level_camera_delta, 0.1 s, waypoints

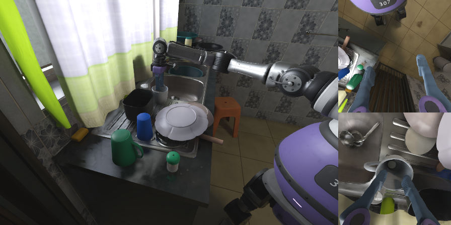R -37 400 775, 0 100 0, -28 0 -96, 38. L 302 155 110, 0 100 0, 50 0 -87, 100. Camera 510, 2 60 80, 100 -4 0

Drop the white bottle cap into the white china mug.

R502455492500500500500 L500500500
